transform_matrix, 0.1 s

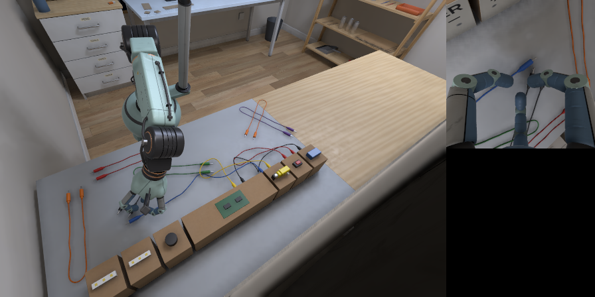R 571 -232 48, 2 -44 -90, -85 -48 21, 24, tips 0 -20 133, 17 10 133, -18 10 133. Base. Camera 885 -190 636, -50 38 -78, 54 84 6
matrix: 0.525 -0.851 0.023 0.571 -0.760 -0.480 -0.438 -0.232 0.384 0.212 -0.899 0.048; gripper: 0.024; thumb: 0.000 -0.020 0.133; index: 0.017 0.010 0.133; middle: -0.018 0.010 0.133
base: 0.000 0.000 0.000

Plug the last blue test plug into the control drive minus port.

matrix: 0.525 -0.851 0.023 0.570 -0.760 -0.481 -0.438 -0.236 0.383 0.212 -0.899 0.041; gripper: 0.025; middle: -0.018 0.011 0.133
